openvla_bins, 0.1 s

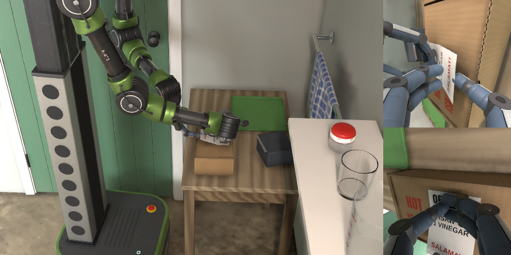R 127 33 2008, 2 45 89, 4 89 -45, 0, tips 0 -6 144, 12 1 144, -12 2 143. L 40 18 1996, 77 53 36, -64 56 53, 12, tips 0 16 145, 12 -13 146, -12 -14 146. Base. Camera 1357, 0 -79 -61

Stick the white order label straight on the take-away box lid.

128 128 128 128 128 128 0 128 128 128 128 128 128 128 128 128 127 128 128 128 128 128 33 128 128 128 128 128 128 128 128 128 128 128 128
